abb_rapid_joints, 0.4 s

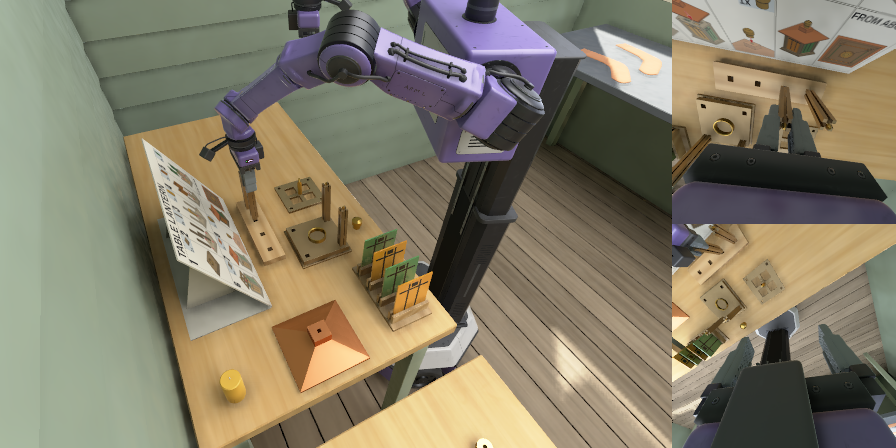R joints 148 44 53 120 99 95 -149, 396 -154 389, 0 0 -100, 0 -100 0, 94. L joints 115 -9 27 69 -12 -58 -105, 566 33 151, 0 0 -100, 37 -93 0, 17. Torso joints 824. Base. Camera 428 821 806, -8 -69 -72, -100 9 2
T_ROB_R: MoveAbsJ [147.7,43.5,53.1,120.1,99.1,95.1,-149.2], vmax, fine, tool0;
T_ROB_R: g_MoveTo 94.0;
T_ROB_L: MoveAbsJ [114.5,-8.6,26.7,69.2,-11.8,-58.3,-105.2], vmax, fine, tool0;
T_ROB_L: g_MoveTo 17.4;
Set_torso [824.4];
Set_base [0.0,0.0,0.0];

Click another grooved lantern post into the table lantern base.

T_ROB_R: MoveAbsJ [147.7,43.5,53.1,120.0,99.1,95.1,-149.2], vmax, fine, tool0;
T_ROB_L: MoveAbsJ [131.1,0.8,25.3,95.1,-16.0,-50.0,-106.9], vmax, fine, tool0;
T_ROB_L: g_MoveTo 0.0;
Set_base [0.2,0.0,0.0];
